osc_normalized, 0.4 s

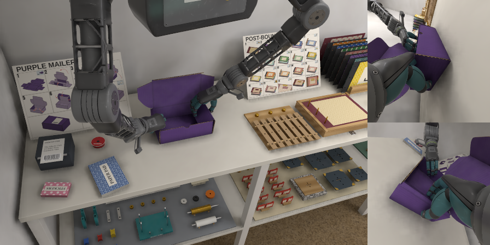R 123 -147 48, 16 14 -98, 21 96 17, 45, tips 15 16 125, 21 78 125, 4 75 126, -12 74 122. L 152 62 24, 65 -22 -73, 9 97 -21, 4, tips 12 -39 121, 21 -56 123, 4 -61 123, -12 -64 121. Base. Camera -752 426 908, 66 -36 -66, -46 -89 3

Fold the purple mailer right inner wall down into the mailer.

[0.003, -0.017, -0.060, -0.100, -0.261, -0.033, 0.35, 0.002, 0.048, -0.007, 0.000, -0.037, -0.002, 0.001, -0.005, -0.004, 0.000, -0.015, 0.000, 0.000, 0.000, 0.000, 0.000, 0.000, 0.000, 1.00, 0.000, 0.000, 0.000, 0.000, 0.000, 0.000, 0.000, 0.000, 0.000, 0.000, 0.000, 0.000, 0.000, 0.000, 0.000]
